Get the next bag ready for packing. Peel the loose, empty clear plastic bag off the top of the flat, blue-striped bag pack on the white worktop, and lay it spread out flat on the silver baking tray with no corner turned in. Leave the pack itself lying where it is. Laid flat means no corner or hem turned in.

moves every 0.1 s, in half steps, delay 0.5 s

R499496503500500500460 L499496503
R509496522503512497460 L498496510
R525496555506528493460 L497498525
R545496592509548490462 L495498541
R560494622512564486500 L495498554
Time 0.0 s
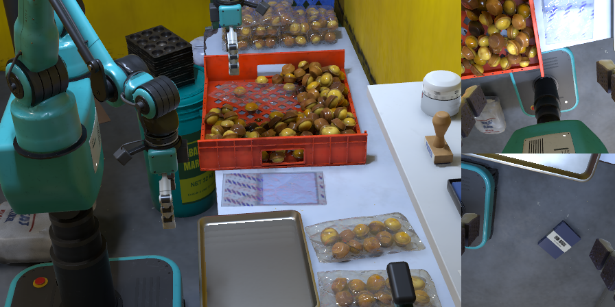C534 R452739555500600500504500400116e395614612 L487715667500600500504500400116e397614708

R569494640515576483500 L495496561
R572494647518580482500 L497496564
R574494651520582481500 L497496564
R574494651519582479500 L497498564
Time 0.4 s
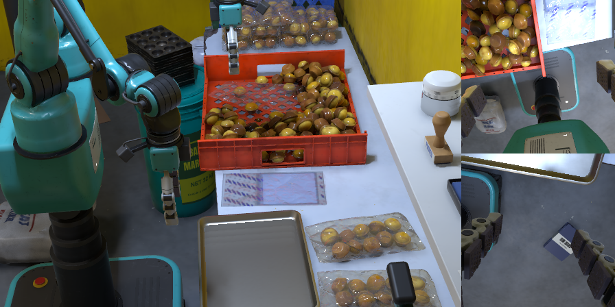C534 R454739559502600502496502400070e395613613 L487715668500600500504500400116e397614708

R575494653519582479500 L495498565
R574492651518582480500 L495498565
R577492652519582479500 L496496558
R576492650519582479500 L497496549
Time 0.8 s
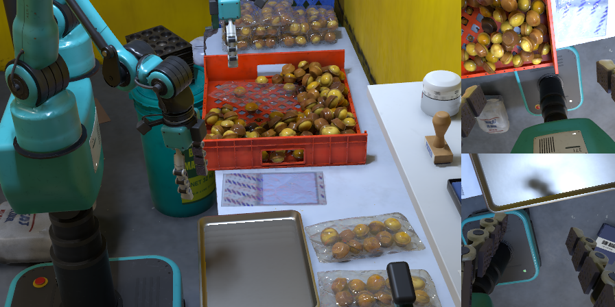C534 R465738581512599506458511410069e393612619 L486715678500600500504500400116e395613711

R576494650519582479500 L496498532
R576494650519582479500 L497498519
R569494638518576482500
R558494619516564482500
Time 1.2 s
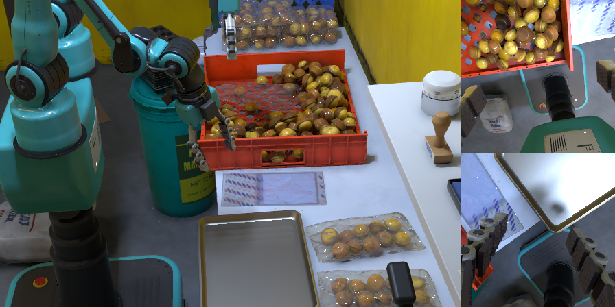C534 R477738604525597506424523439069e390611625 L486716688500600500504500400116e392612713

R541494583512544488500
R522494547508524492500
R508496520505510496500
hold
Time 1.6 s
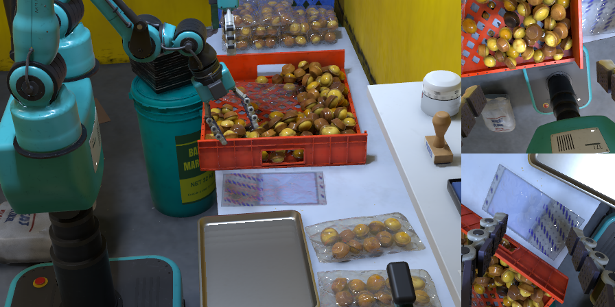C534 R489737628536593501409536481069e392611629 L485716693500600500504500400116e391612715

hold
hold
hold
hold
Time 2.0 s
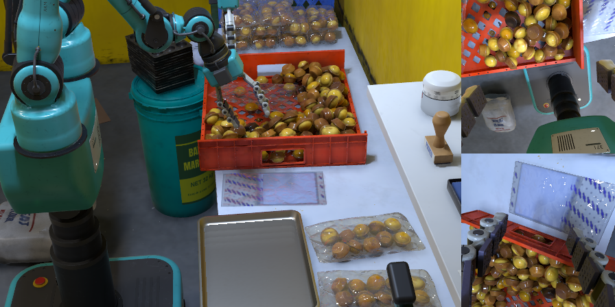C534 R496737641541591496409542506069e397612633 L486716693500600500504500400116e391612715

R497494499 L498496501
L496494502
hold
hold
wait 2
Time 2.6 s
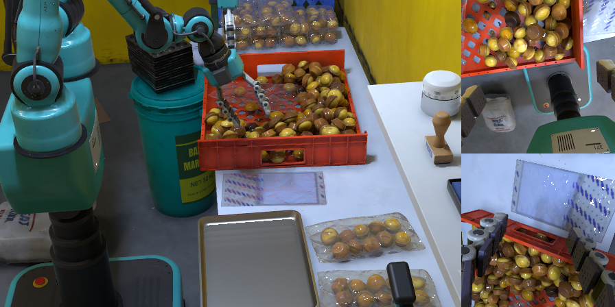C534 R496737642542591497410542507069e397612633 L486716693500600500504500400116e391612715

R498500501 L498500501
R498508501e503514501 L497510499e504514498
R498522501e503528501 L497524499e504528498
R498538501e503544501 L498540501e502544499
R498552501e507554501 L498552501e506552500
R498562501e514558503 L498562501e508558499
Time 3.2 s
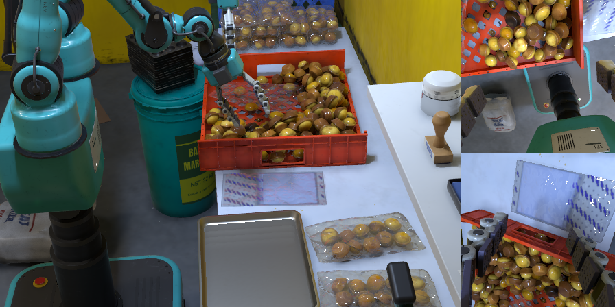C534 R496737642542591497410542507069e396612633 L485715693500600500504500400116e390612715

R498564501e516560502 L498564501e508558499
R498560501e512560502 L498560501e508558499
R498556501e507558501 L498556501e504558498
R497554499e504558500 L498554501e504558498
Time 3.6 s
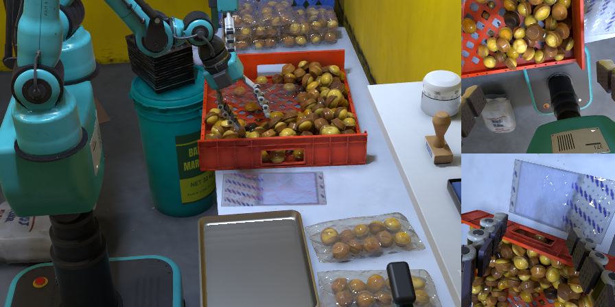C534 R496740642542591497410542507069e397615633 L485719693500600500504500400116e391615715

R497554499e504558500 L497554499e504558498
R497554499e504558500 L498554501e504558498
R498554501e504558500 L497554499e502558499
R498552501e503558501 L498552501e502558499
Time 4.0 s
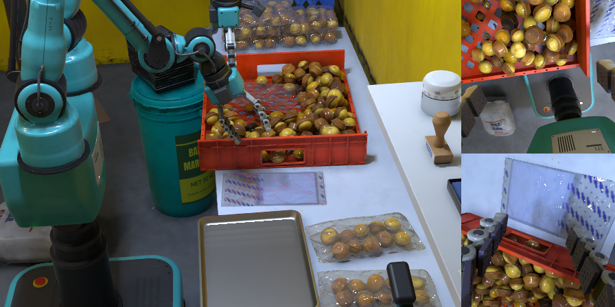C534 R496751642542591497410542507069e398625633 L485729693500600500504500400116e391624715

R498552501e503558501 L498552501e502558499
R498552501e502558499 L498552501e502558499
R498554501e504558500 L498554501e502558499
R498554501e503558501 L498554501e502558499
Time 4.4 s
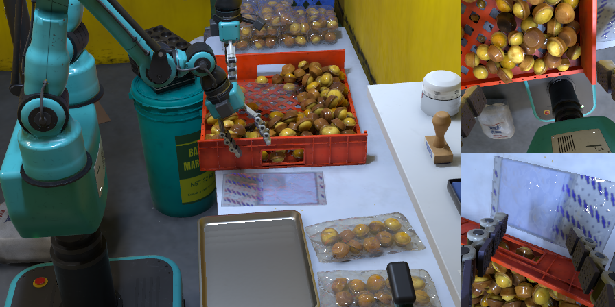C534 R496760641542591497410542507069e398634633 L485738693500600500504500400116e391633715

R498548501e497556499 L498548501e500556500
R498536501e488550498 L498536501e496552502
Re490534498
hold
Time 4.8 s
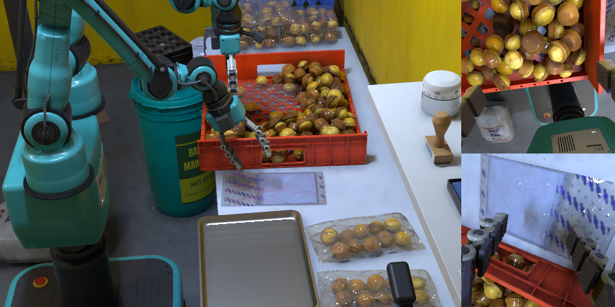C534 R496769642542591497410542507069e398643633 L485747693500600500504500400116e391642715

L497500499
hold
hold
R503524503
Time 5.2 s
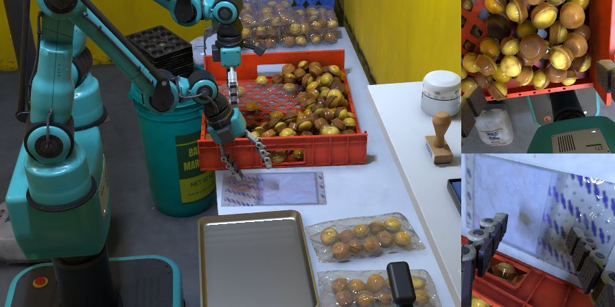C534 R496777642542591497410542507069e397652633 L485756693500600500504500400116e391651715

R509548505 L498498501
R507554506
R500542504
R482520503
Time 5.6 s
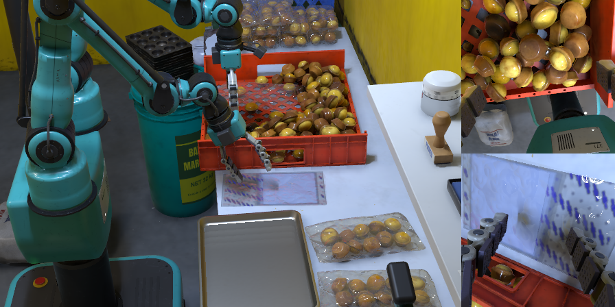C534 R496778642542591497410542507069e396654633 L485757693500600500504500400116e390653715

R465506504
R454500504
R450498506
R448498505
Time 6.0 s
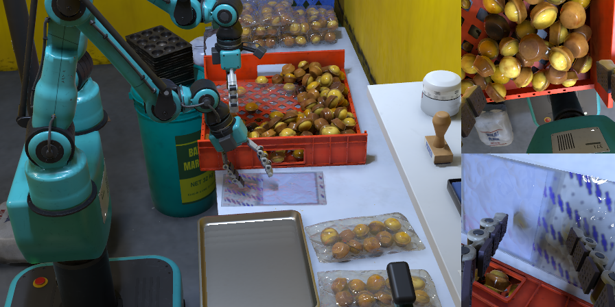C534 R497784642543590497410543507069e403656634 L485757693500600500504500400116e390653715

R452496505
R462488503
R468480502
R450482504499500503500
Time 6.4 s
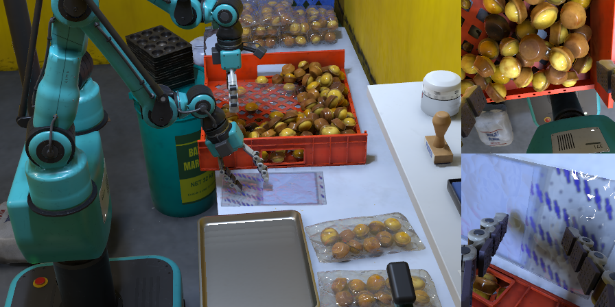C534 R493787643542591497410543507068e404656634 L485757693500600500504500400116e390653715

R422488506500500504500
R412498508
R421504507500500504500
R448506505
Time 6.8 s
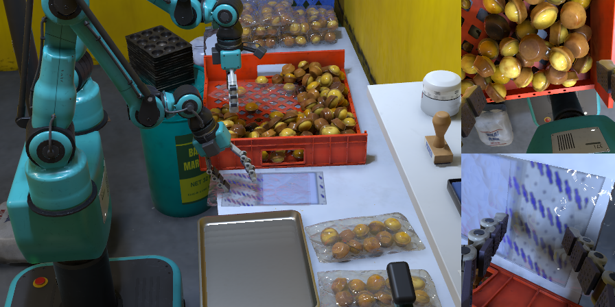C534 R485786643542590497410543507068e399654634 L485757693500600500504500400116e390653715

hold
hold
R496498500
hold
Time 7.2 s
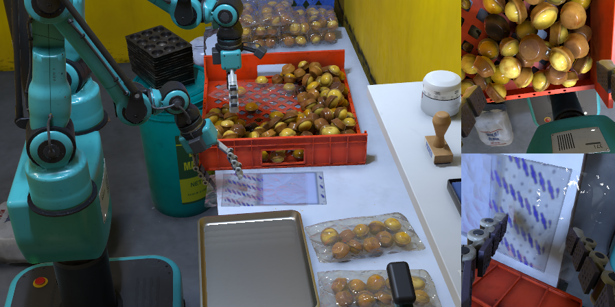C534 R476784644541591497409541507069e389653633 L485757693500600500504500400116e390653715

hold
R508518499
R517538499501500497500
R525546498
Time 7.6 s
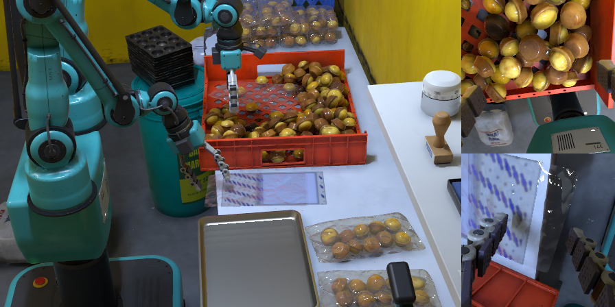C534 R469785644540592497409540506069e387652632 L485757693500600500504500400116e391653715

R525538498
R521518498
R514498498
R511472500
R509454501500500500469
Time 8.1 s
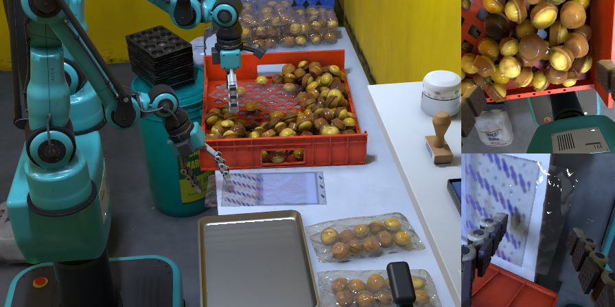C534 R470788644540592497409540506069e392653633 L485757693500600500504500400116e390653715

R504450500
R500456500500500500460
R498466501500500500460
R498472501500500500460
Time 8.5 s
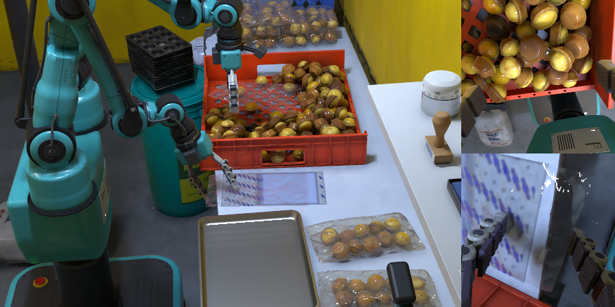C534 R474793644541591497409541507069e402655635 L485757693500600500504500400116e390653715

R498476501499500498476
R498480501
hold
hold
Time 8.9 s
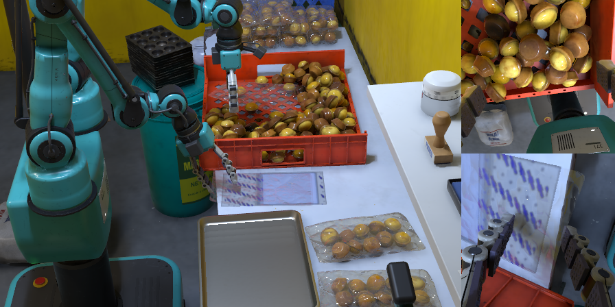C534 R475786644540592497409540507044e392653633 L485757693500600500504500400116e390653715

hold
hold
R510460498
R523420497
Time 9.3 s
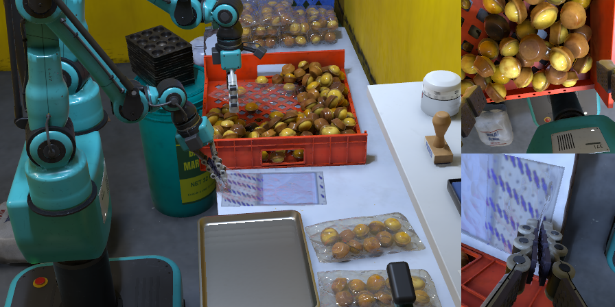C534 R475782644540591497409540507001e386652632 L485757693500600500504500400116e390653715

R535380496499500498500
R544358497500500494500
R552346494499500492500
R556340489500500489500
R554340479500500489500
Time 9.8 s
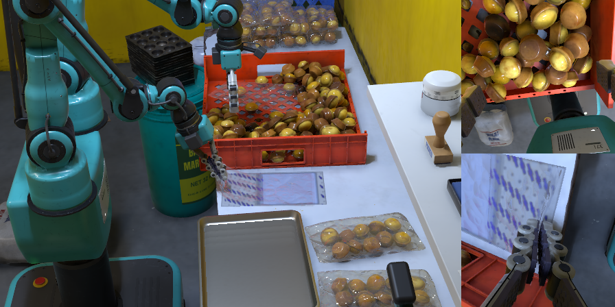C534 R476781644541591497409541506001e384652631 L485757693500600500504500400116e390653715

R551346466500500489500
R547368435498500490500
R543394402498500490500
R540426366498500490500
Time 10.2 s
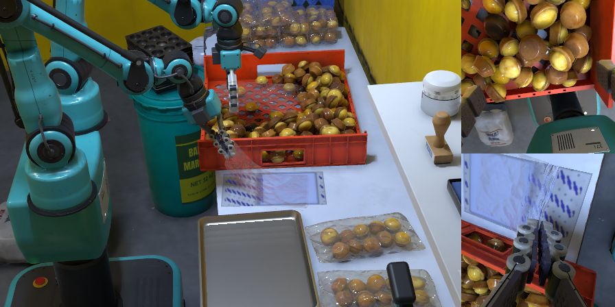C534 R482761644542591497409542506001e368652628 L485757693500600500504500400116e391653715

R533452341500500489500
R526472324498500490500
R519486317498502490500
R512494317497502493500
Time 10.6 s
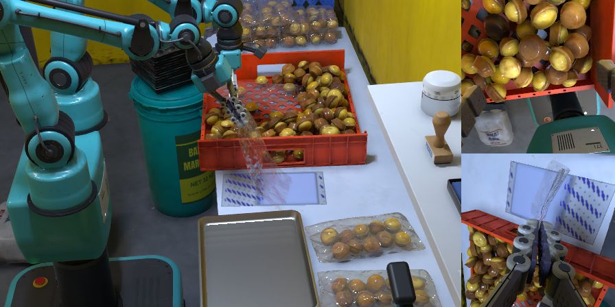C534 R491737639546589497411546506001e360653628 L485757693500600500504500400116e391653715

R507500319
R497506332
R487514349
R471526380
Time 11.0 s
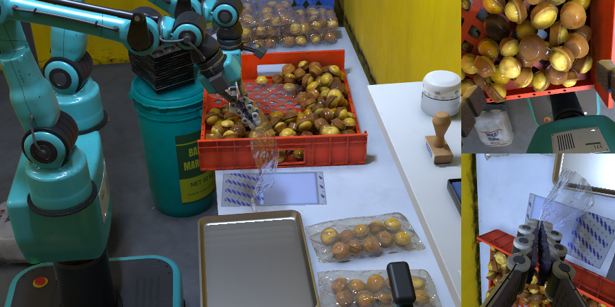C534 R497728616550587498414550506001e361653632 L485757693500600500504500400116e390653715

R454534411
R430540447
R407546474
R388554497
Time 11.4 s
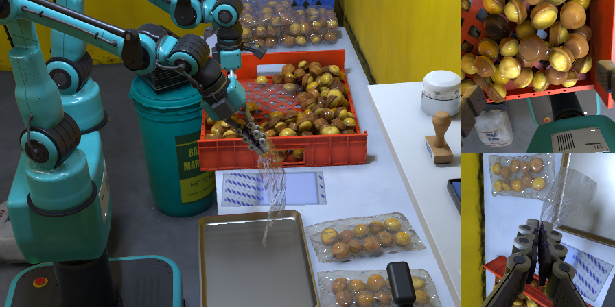C534 R500728588552585497415552506001e371652633 L485757693500600500504500400116e390653715

R379566507
R378582510
R381598511
R389614509
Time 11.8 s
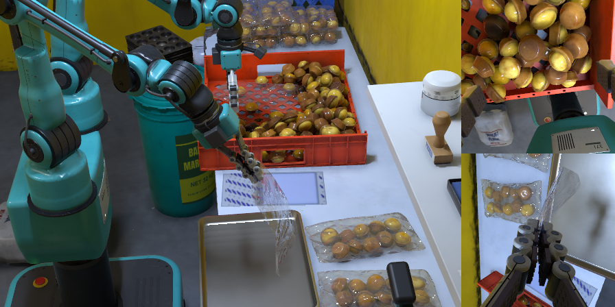C534 R494733571553585497415553506001e375652631 L485757693500600500504500400116e390653715

R402624510
R417624509
R431618507
R448596505
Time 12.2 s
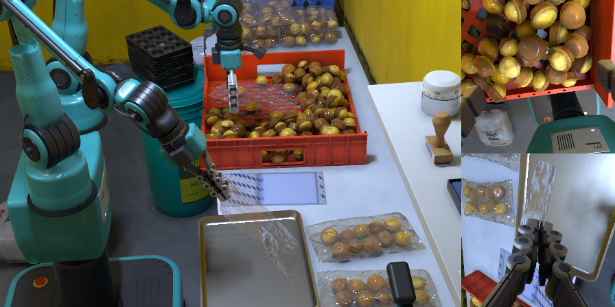C534 R476743571553585496416553506001e368653638 L485757693500600500504500400116e390653715

R463574505
R478542505
R488520503
hold
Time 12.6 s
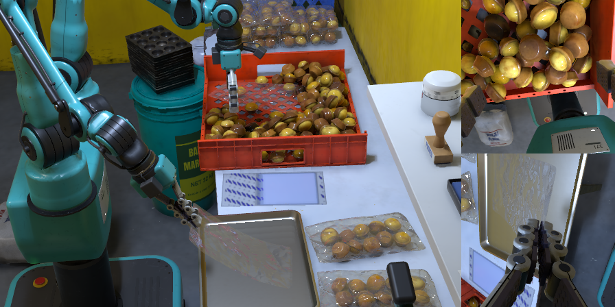C534 R460763572554584496416554506001e370652638 L485757693500600500504500400116e391653715

hold
hold
R498500501500500500540
R498504501500500500540
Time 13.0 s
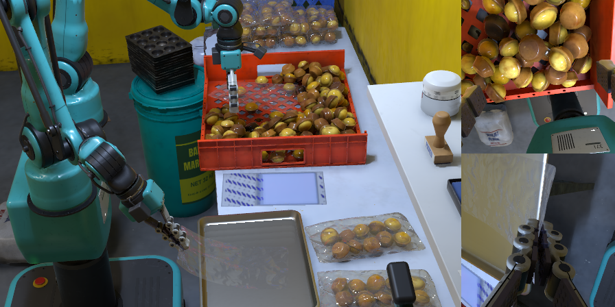C534 R453777572553584496416553506001e379652628 L485757693500600500504500400116e391653715

R492502501500500500540
R482496503500500500540
R467480505500500500525
R456462508
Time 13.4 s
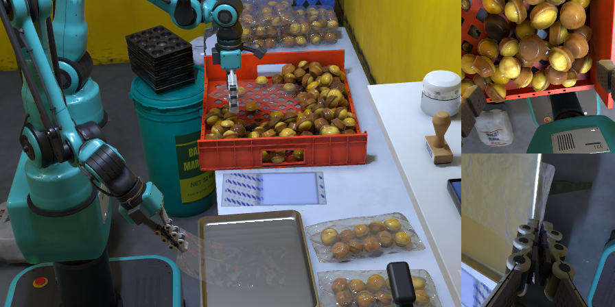C534 R453778572553585496415553506001e380652627 L485757693500600500504500400116e391653715

R455446506
R459440506
R474454504
R486472502
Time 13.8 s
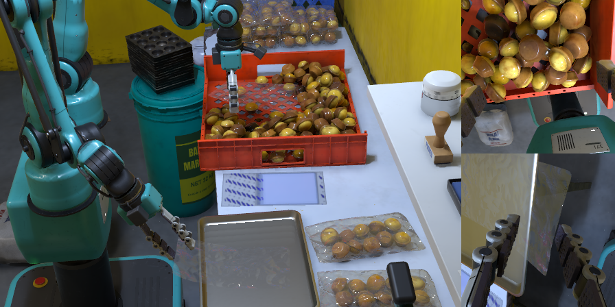C534 R451778572552585496415553506045e380652626 L485757693500600500504500400116e391653715

hold
hold
R498496501
hold
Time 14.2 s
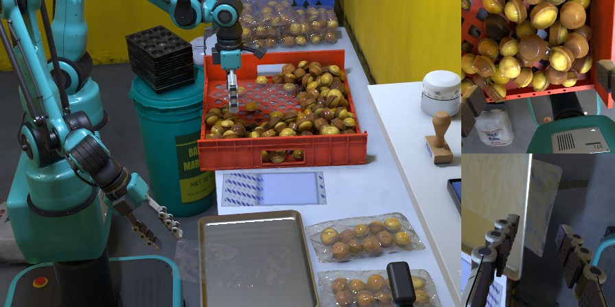C534 R445771573552585496415553506045e372652638 L485757693500600500504500400116e391653715

R512490502
R538480497501500502500
R571480494500500504500
R606494490500500506500
R632518488501500508500
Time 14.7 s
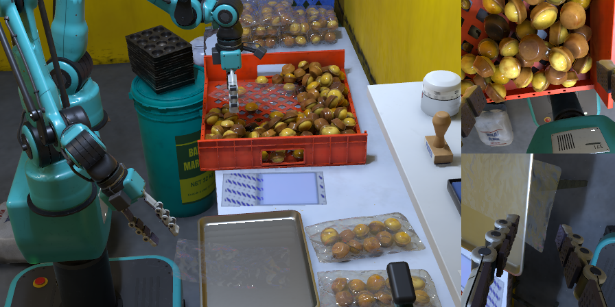C534 R444769573552585496415553506045e369653644 L485757693500600500504500400116e391653715

R646542487501500508500
R646562487501500508500
R638574488501500508500
R614574493500500506500
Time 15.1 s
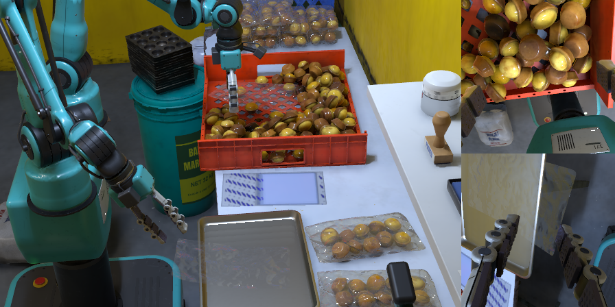C534 R450767572551586496414551506045e369653642 L485757693500600500504500400116e391653715

R585566495500500504500
R553552497
R526538500
R512524502500496500500
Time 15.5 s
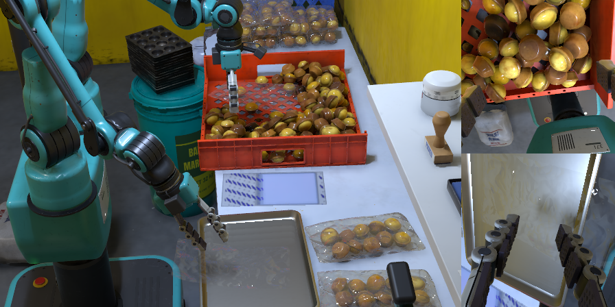C534 R473774570546589496412547506045e383652624 L485757693500600500504500400116e391653715

R502510504500488500500
R499500507500470500500
R496498512500446500500
R496498517500422500500
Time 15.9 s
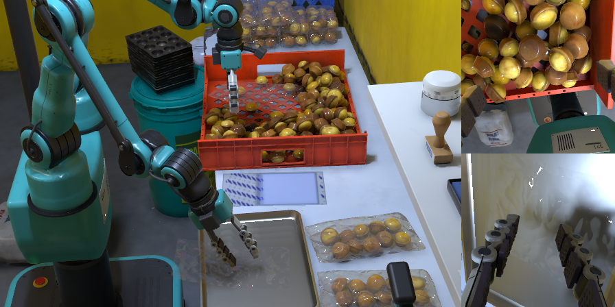C534 R487784569544590496410544506045e402657612 L485757693500600500504500400116e390653715

R494498522500404500500
R495496524500392500500
R495496524500386500500
R502496521500384500500
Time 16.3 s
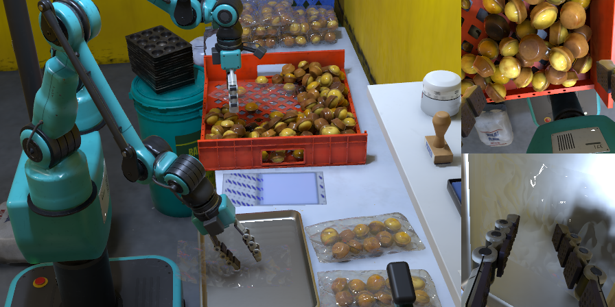C534 R488787570544590500410544498044e405659610 L485757693500600500504500400116e390653715

R510496520500384500500
R518496516503384501500
R523498514503386501500
R526498511503394501500
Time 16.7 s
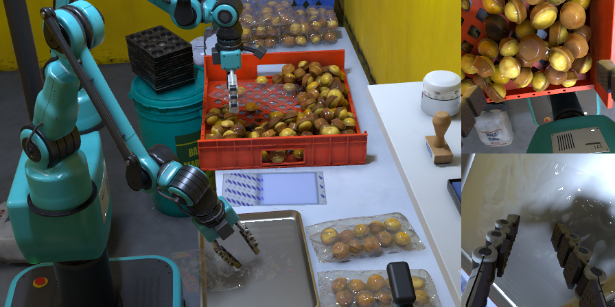C534 R487787573538590522423543454044e408661605 L485757693500600500504500400116e390653715

R523498508500408500500
R516498506500430500500
R508498503
hold
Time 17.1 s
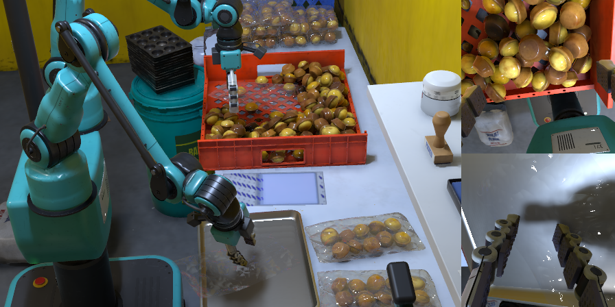C534 R489787576517590540466543417044e415666600 L485757693500600500504500400116e390653715

R500496500499494498500
R499496503
R499496503
R499496503500500500500
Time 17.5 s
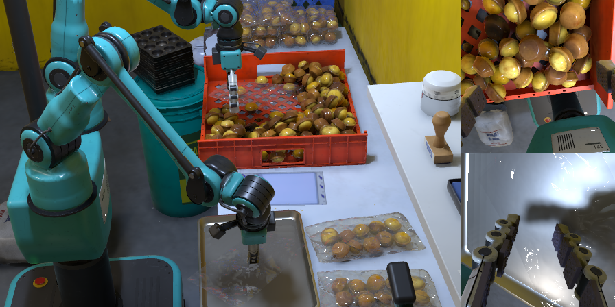C534 R493787577495590544509544411044e424673597 L485757693500600500504500400116e390653715

R498498501500498500500
R496498502500482500500
R494500500500462500500
R492500501500448500500
